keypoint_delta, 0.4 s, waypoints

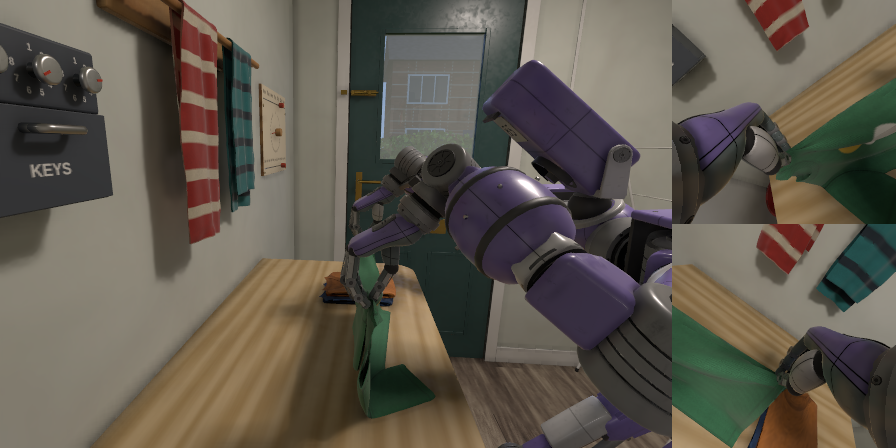R 81 231 890, -3 100 0, -100 -3 7, 0, tips 17 48 121, 21 55 125, 5 54 125, -12 50 122. L 58 229 526, -3 100 0, 99 3 -10, 0, tips 14 -42 122, 19 -57 125, 4 -57 124, -13 -52 122. Base. Camera 449, 0 21 98, 100 -2 0

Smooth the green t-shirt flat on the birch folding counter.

R523477497498500500498500500t501518490i498485494m500493497r500500500 L522477495498499501497499500t505477489i501516493m500507497r500500500 B500500500
